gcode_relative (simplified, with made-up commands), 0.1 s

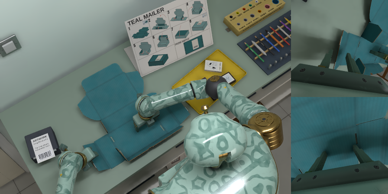R 445 -37 15, 4 0 -100, -4 -100 0, 83. L 436 253 58, 18 -40 -90, -1 -91 41, 42. Base. Camera -100 333 1570, 38 -26 -89, -57 -82 -1

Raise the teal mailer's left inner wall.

T1 G91 G1 X0.0 Y0.0 Z0.0 A0.0 B0.0 C0.0 S83.7
T2 G91 G1 X0.6 Y-5.8 Z1.6 A0.3 B0.1 C-0.1 S37.0
